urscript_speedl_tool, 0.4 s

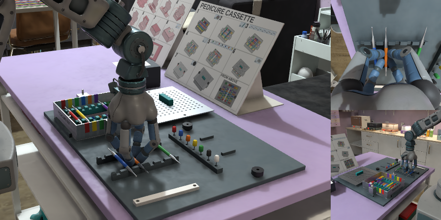R -65 506 926, 0 100 0, 97 0 -24, 16, tips 0 -17 158, 18 0 158, 0 18 158, -17 0 158. Base. Camera 544, 1 39 92, 100 -2 0

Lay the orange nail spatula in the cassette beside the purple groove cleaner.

speedl(in_tool([0.000, 0.000, 0.000, 0.00, 0.00, 0.00]), a=5)
rq_move(255)
set_thumb([0.000, 0.040, -0.028])
set_index([-0.064, 0.000, -0.046])
set_middle([0.000, -0.061, -0.045])
set_ring([0.061, 0.000, -0.045])
set_base([0.000, 0.000, 0.000])
